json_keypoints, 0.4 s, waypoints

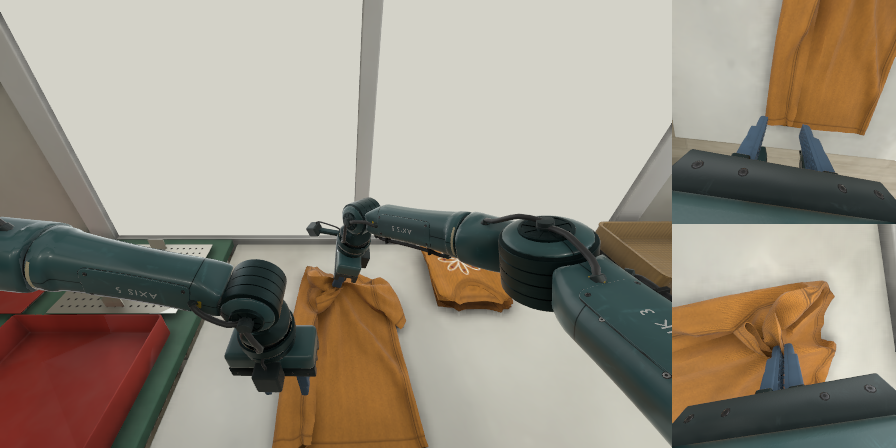R 611 -5 848, 14 22 -97, 99 -5 13, 4. L 343 75 901, 3 -7 -100, -5 -100 6, 45. Base. Head 0 35. Camera 117 0 1357, 82 0 -57, 0 -100 0
{"right": {"points": [594.3, -31.2, 963.8, 599.1, -4.1, 846.4, 622.6, -5.2, 849.5]}, "left": {"points": [339.1, 82.4, 1020.8, 341.4, 42.2, 903.2, 344.4, 106.8, 899.1]}, "base": [0.0, 0.0, 0.000], "head": [-0.001, 0.612]}

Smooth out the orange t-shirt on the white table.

{"right": {"points": [596.2, -38.8, 951.6, 599.7, -11.5, 834.1, 624.8, -12.8, 837.3]}, "base": [0.2, 0.0, 0.000]}
